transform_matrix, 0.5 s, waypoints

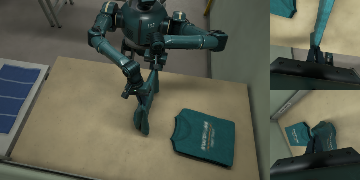R 584 105 1121, 27 33 -90, -7 -93 -36, 6. L 366 128 1121, -2 5 -100, -7 -100 -5, 7. Base. Camera 953 138 1934, -47 -9 -88, -21 98 1
right matrix: 0.961 -0.074 0.267 0.584 -0.164 -0.929 0.333 0.105 0.223 -0.364 -0.905 1.121; gripper: 0.006
left matrix: 0.997 -0.069 -0.023 0.366 -0.068 -0.996 0.049 0.128 -0.026 -0.047 -0.999 1.121; gripper: 0.007
base: 0.000 0.000 0.000

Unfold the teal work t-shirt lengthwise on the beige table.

right matrix: 0.946 -0.069 0.316 0.587 -0.200 -0.893 0.404 0.149 0.255 -0.445 -0.858 1.154; gripper: 0.000
left matrix: 0.997 -0.070 -0.026 0.368 -0.068 -0.995 0.079 0.173 -0.032 -0.077 -0.997 1.154; gripper: 0.000
